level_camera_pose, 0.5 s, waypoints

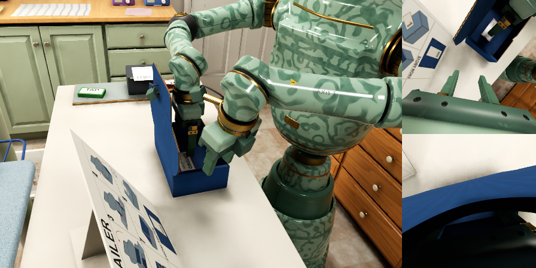R -16 516 720, -2 100 -1, -30 0 95, 108. L 59 427 518, -15 96 24, 74 -5 67, 46. Base. Camera 606, 3 57 82, 100 -6 0
R496629430498600499470500595108 L515607380485596524574495567046 B500500500

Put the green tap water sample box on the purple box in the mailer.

R495617454491600498474500597105
